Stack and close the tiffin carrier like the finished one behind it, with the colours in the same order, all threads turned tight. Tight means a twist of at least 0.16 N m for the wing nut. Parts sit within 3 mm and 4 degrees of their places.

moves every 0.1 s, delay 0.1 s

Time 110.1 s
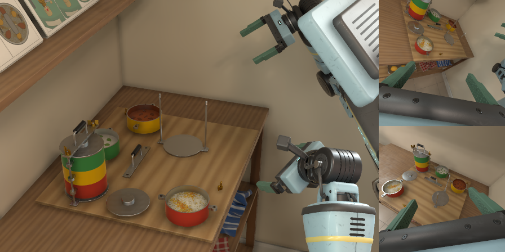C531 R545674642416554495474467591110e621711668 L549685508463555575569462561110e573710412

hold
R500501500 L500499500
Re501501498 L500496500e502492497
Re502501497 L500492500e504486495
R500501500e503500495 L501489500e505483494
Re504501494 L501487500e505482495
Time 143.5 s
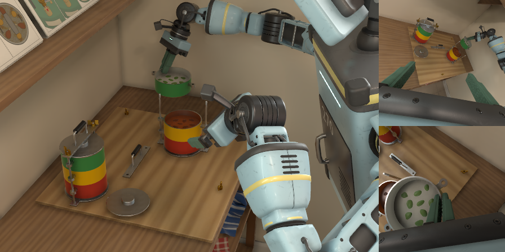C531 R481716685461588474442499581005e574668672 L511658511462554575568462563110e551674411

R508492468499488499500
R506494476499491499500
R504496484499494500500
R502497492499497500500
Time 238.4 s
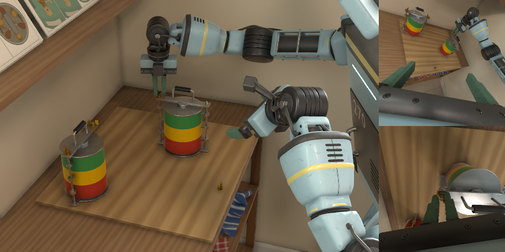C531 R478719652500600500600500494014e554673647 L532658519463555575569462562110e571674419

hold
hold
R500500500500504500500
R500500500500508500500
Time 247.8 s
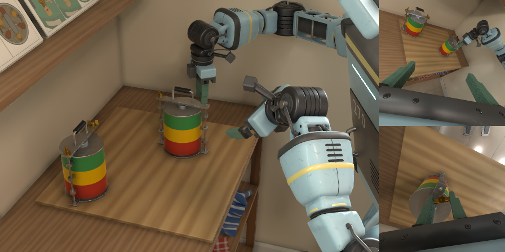C531 R513715636500600500530500405032e580662674 L531658519463554575569462562110e571674419

R507504502499499500500
R504505501
R501505500
R500505500
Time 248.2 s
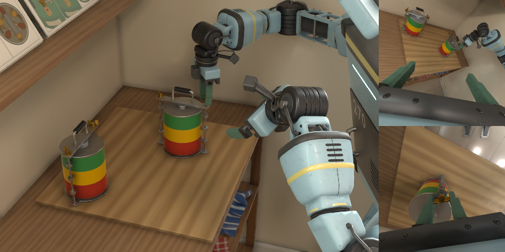C531 R515717637500600500531499405032e582662675 L532658519463555575569462562110e571674419

R500505500
R500505500
R500507500
hold
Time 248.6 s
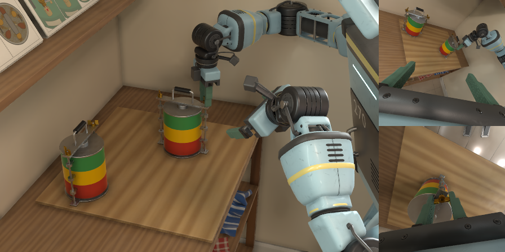C531 R515718637500600500531500405032e582662675 L532658519462554575569462562110e571674419

R500507500500499499500
hold
hold
R500504500
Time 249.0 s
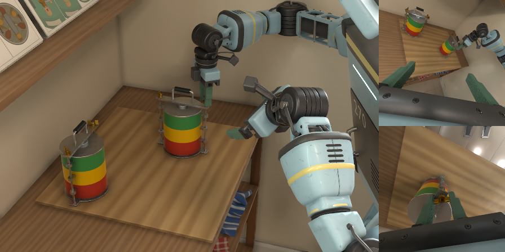C531 R515718637500600500532500405032e582662675 L532659519463554575569462562110e571674419

R500502500
R501501500
R501501501
hold
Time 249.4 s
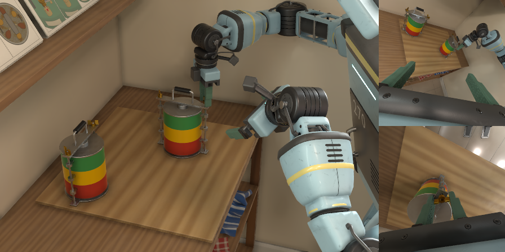C531 R515718637501600500532500405032e582662675 L531658519463555575569462562110e571674419

hold
R501500501
hold
R500502500
R500503500
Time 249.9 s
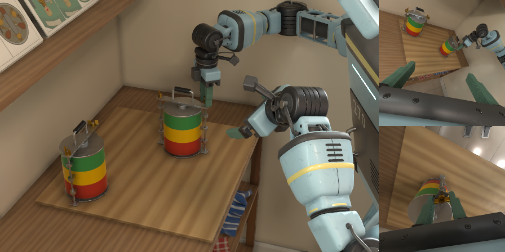C531 R515718637500600499532499405032e582662675 L532658519462554575569462562110e571674419

R500503500
R500503500
hold
hold
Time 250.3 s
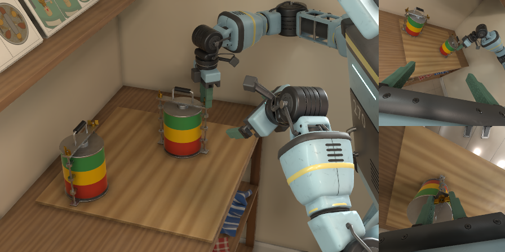C531 R515719637501600500532499405032e582663675 L532658519463554575569462562110e571674419

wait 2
R500502499500504500500
R500502500500523500500e500497500
R500502500500543500500
R500502500500553500500
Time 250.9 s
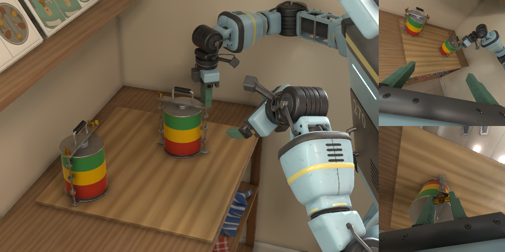C531 R515719637500600500509499400032e582662675 L532658519462554575569462562110e571674419

R500502500500555500500
R500502500500555500500
R501502500500555500500
R501502500500555500500
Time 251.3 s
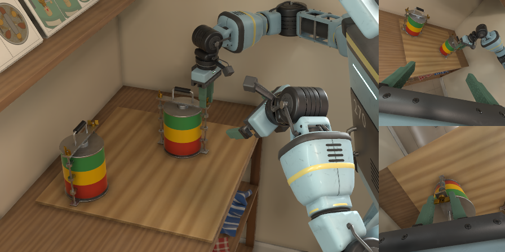C531 R515719637500600500433500426032e582663675 L532658519463555575569462562110e571674419

R501502500500554500500
R501502500500555500500e501498501
R501502500500555500500
R501502500500555501500
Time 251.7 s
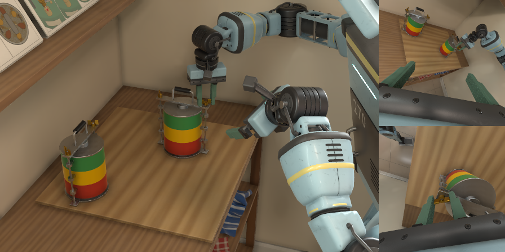C531 R515719637501600500400501498032e582663675 L531658519463555575569462562110e571674419

R501502499500555501500
R501502499499555500500
R501502499499555500500
R501502499500554500500
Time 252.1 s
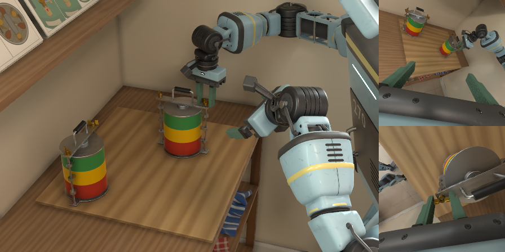C531 R515719637501600500431501572032e582664675 L531658520463555575569462562110e571674419

R501502499500554500500
R501502499499555501500e501499501
R501502499499555501500
R501502499500555500500
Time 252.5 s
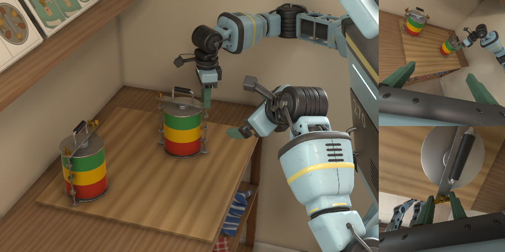C531 R515719637500600500505500600032e582664675 L531658520463555575569462562110e571674419

R501502499499555500500
R501502499499555500500
R501502499499554500500
R501502499499554500500e500499500
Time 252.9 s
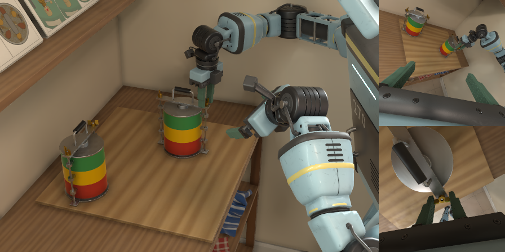C531 R515719637500600500577500564032e582665675 L532658519463555575569462562110e571674419

R501502499499555500500
R501502499499555500500
R500502499499555500500
R500502499499555500500
